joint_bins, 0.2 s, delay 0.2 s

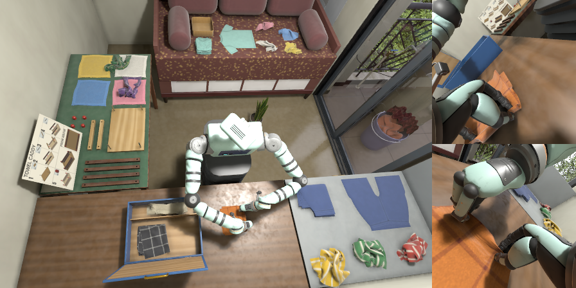R joints 87 30 -77 74 119 -58 -26, 532 56 14, 0 -1 -100, -7 100 -1, 0, tips 13 33 104, 17 46 105, 4 44 105. L joints 59 50 -55 115 95 -68 0, 429 53 15, 0 -1 -100, -7 100 -1, 0, tips 12 -28 104, 18 -41 104, 3 -41 105. Torso joints 162. Base. Camera 722 -301 1580, -44 13 -89, 11 99 9

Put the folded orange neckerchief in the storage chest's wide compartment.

134 136 132 135 135 120 134 2 128 128 128 128 128 128 128 128 128 140 129 129 131 137 122 139 0 128 128 128 128 128 128 128 128 128 128 128 128 128
